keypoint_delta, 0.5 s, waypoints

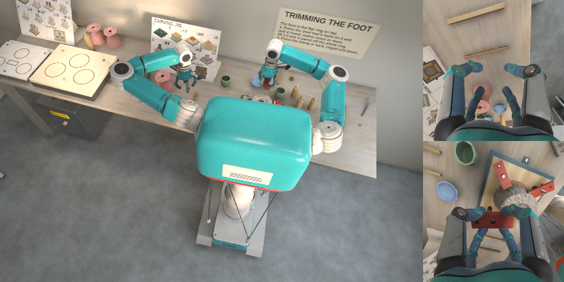R 279 1046 980, 0 100 1, -69 1 -73, 37, tips 0 -27 123, 27 0 123, 0 24 123, -24 0 122. L -133 1072 983, -1 100 0, 26 0 -97, 53, tips 0 33 123, 33 0 123, 0 -33 123, -33 0 123. Base. Camera 1256, 0 86 52, 100 0 0

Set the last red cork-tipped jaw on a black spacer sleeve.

R435562521473499501527500503t500515495i479499491m503482492r518500492 L500500500499500504501500495t500500500i501500500m500500500r500500500 B500500500
